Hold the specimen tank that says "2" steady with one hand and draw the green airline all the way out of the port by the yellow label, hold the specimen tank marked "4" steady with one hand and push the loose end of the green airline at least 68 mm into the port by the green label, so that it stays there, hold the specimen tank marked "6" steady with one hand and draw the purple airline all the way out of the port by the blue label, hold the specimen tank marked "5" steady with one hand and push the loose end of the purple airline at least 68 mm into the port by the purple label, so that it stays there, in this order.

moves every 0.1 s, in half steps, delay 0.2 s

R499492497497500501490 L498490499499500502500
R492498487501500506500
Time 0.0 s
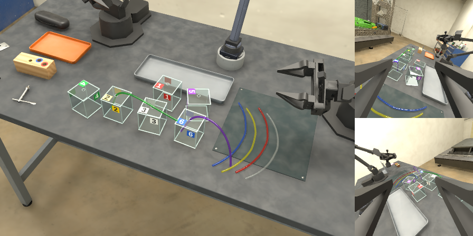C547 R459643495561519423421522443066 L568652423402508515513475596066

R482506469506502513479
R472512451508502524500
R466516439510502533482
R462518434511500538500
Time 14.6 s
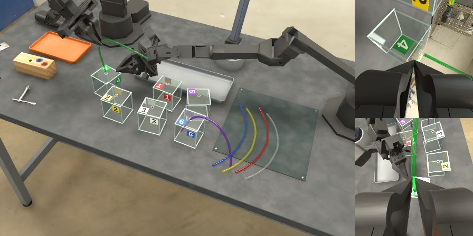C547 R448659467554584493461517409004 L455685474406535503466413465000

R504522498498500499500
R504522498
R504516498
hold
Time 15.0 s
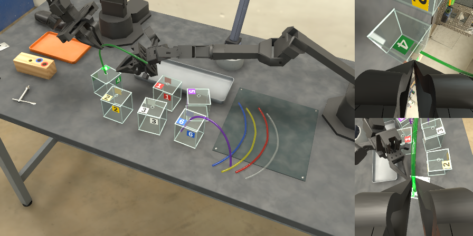C547 R448663467554584493461517409004 L455685474406535503466413465000

R503500499
hold
R504498498497500498500
R509510497490500489500
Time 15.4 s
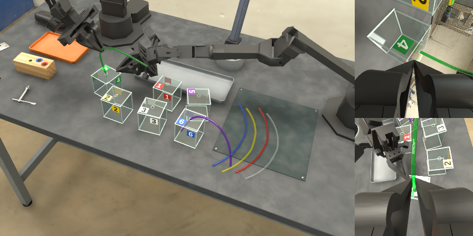C547 R448665467554584493461517409004 L455685474406535503466413465000

R515524495484500480500
R518538495480500472500
R519546496479504470500
R516550498486506474500
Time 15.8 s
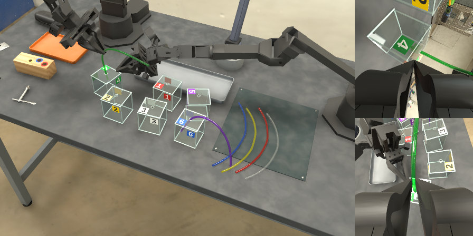C547 R450668467561579489464515408004 L455685474406535503466413465000

R510550499492506483500
R501550503500504493500
R495546504502502501500
R493532503
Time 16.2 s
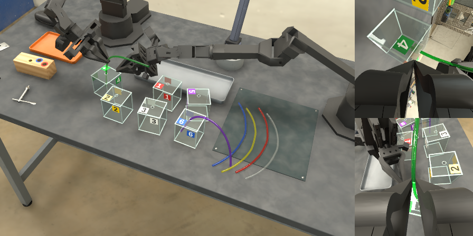C547 R451677467569571484465513407004 L455685474406535503466413465000

hold
hold
hold
hold
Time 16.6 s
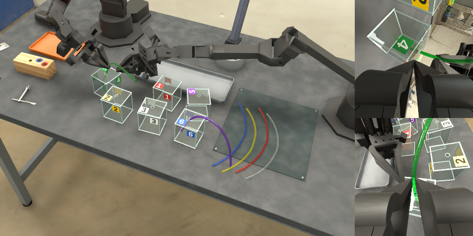C547 R451681467568572485464514408004 L455685474406535503466413465000

hold
hold
hold
hold
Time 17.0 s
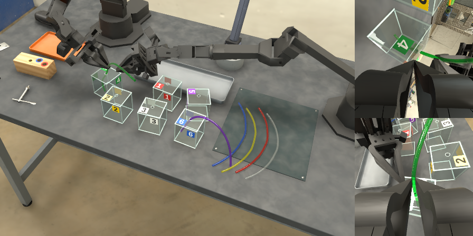C547 R451681467568572485464514408004 L455685474406535503466413465000

hold
R501490496497500501500
hold
hold
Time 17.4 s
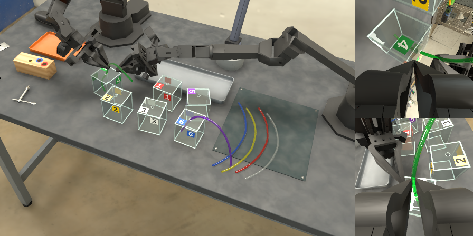C547 R451681467568572485464514408004 L455685474406535503466413465000

hold
R501490496497500501516
hold
hold
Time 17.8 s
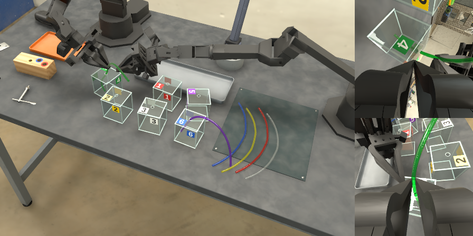C547 R451681467568572485464514408006 L455685474406535503466413465000

hold
R501490496497500501494
R498492496 L499484494502498501500
R497496498499500502500 L497466493
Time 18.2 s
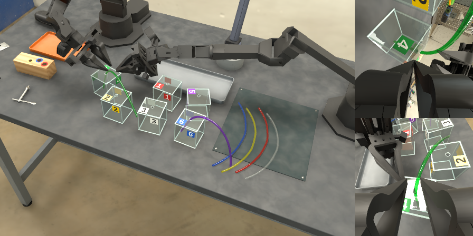C547 R451681467568572485464514408020 L455685474406535503466413465000

R492484497497500501506 L496444495502496504500
R488466497494502501500 L497420498503496507500
R476446496494502501500 L497404501506498506500
R463424498 L502396504507500504500
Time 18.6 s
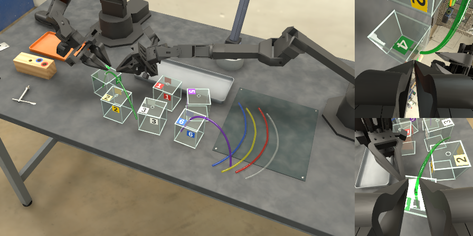C547 R451681468568572485464515408020 L455684474407537502465413465001

R458406502492504509500 L518396502508500495500
R461398505489508517500 L533396500508498484500
R476416511483514537500 L549396498506500476500
R494446517477516557495 L557406497505500470500
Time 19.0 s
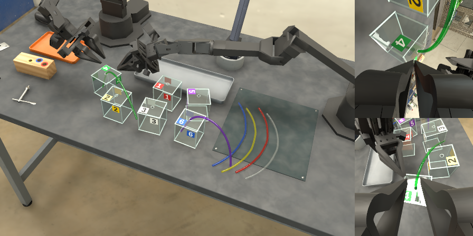C547 R445672469566574483461514409020 L458680474410544502458417464001

R507478522471512574500 L560408499505502470500
R516504527466500581488 L562404497506502473500
R514516526464484584500 L561400494505502477500
R511522524465470582493 L558398492504502479500
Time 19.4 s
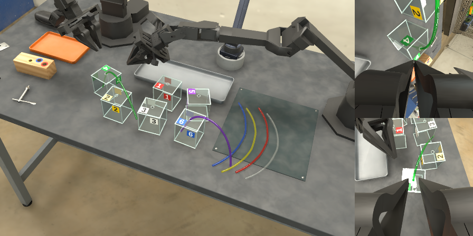C547 R445667472536589471454490412007 L467676474422563503440428464001

R511536517474460576500 L553404489502502482500
R510550511483456570500 L545412489501502484500
R503556502491466551500 L537412491501502491500
R499552494494478532500 L530412491501502496500
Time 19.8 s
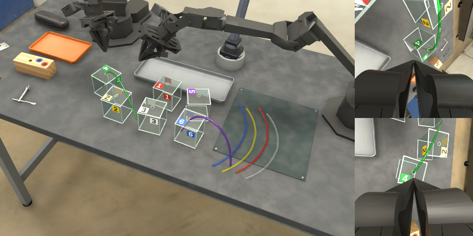C547 R447674476503593462481463409000 L476673473435576505428440465001

R495538492 L519418493502502501500
hold
L503428495
L501434496
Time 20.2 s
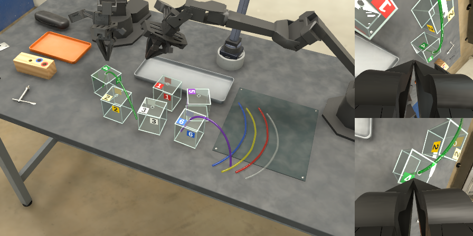C547 R447681475494592460495460408000 L480670472441580505423445467001

R502500497
R503510495498498499500
R505522492499496497500
R505530492498496496500
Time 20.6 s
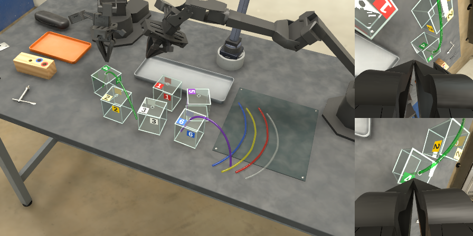C547 R447682475494592460495460409000 L480669472441580505423445467001

R503532492
R499532497
R498530503
R491518492
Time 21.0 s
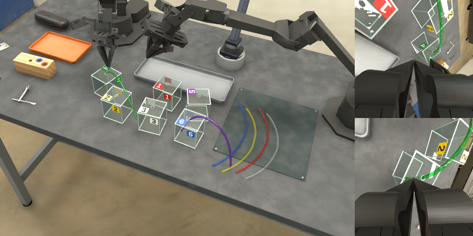C547 R448687474496592460496460408000 L480669472441580505423445467001

R484510477498502499500
R474508466
R467508459501504498500
R464510457
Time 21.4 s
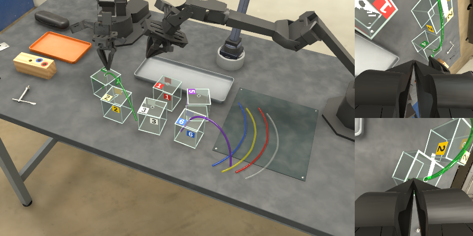C547 R447688472497590458496457410000 L480669472441580505423445467001

R462510459503506499500
R461510460
R459508464504504501500
R458510465
